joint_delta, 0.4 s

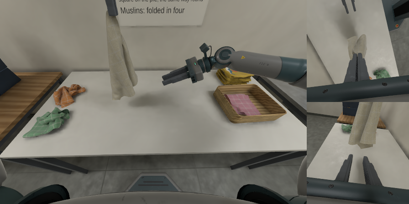R joints 93 53 -94 113 -45 36 -52, 565 -60 248, 4 89 -46, 100 -4 0, 31. L joints 133 21 -100 71 127 -109 -48, 589 132 512, 0 0 -100, -98 18 0, 2. Torso joints 652. Base. Head 0 49. Camera 134 -1 575, 66 0 -75, 0 -100 0

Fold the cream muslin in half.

R491492498513495468509500 L505500494501502504357498 B500500500 E500499
